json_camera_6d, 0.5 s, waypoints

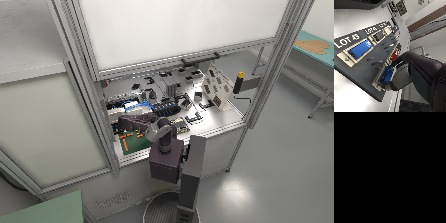R -22 168 1570, 10 87 48, 93 -25 27, 25, tips 13 13 104, 13 64 105, 5 37 52, -8 36 47, -19 35 43. Base. Camera 1252, 0 -72 -69
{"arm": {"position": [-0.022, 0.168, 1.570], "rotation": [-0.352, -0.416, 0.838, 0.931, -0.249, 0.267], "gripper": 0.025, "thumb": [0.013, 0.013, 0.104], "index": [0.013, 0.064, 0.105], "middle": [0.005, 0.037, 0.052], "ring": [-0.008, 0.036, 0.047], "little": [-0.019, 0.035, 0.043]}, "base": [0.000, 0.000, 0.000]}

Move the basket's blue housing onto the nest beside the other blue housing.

{"arm": {"position": [-0.021, 0.173, 1.574], "rotation": [-0.347, -0.421, 0.838, 0.933, -0.247, 0.263], "gripper": 0.009, "thumb": [0.014, 0.029, 0.102], "index": [0.014, 0.049, 0.102], "middle": [0.005, 0.037, 0.052], "ring": [-0.008, 0.036, 0.046], "little": [-0.018, 0.035, 0.043]}, "base": [0.000, 0.000, 0.000]}
